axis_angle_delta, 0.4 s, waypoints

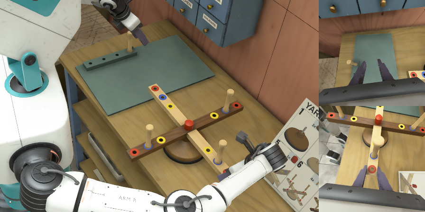R 594 -183 889, -9 45 -89, 98 20 0, 36. L 518 423 984, 49 14 -86, 29 -96 1, 44. Base. Camera 49 -795 2002, 29 62 -73, 93 -36 7

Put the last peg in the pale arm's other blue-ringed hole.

right position: 0.0 0.0 0.0; gripper: 0.0
left position: -0.4 11.7 -2.1; rotation: 0.02 0.07 1.00 15.7
base: 0.0 0.0 0.0
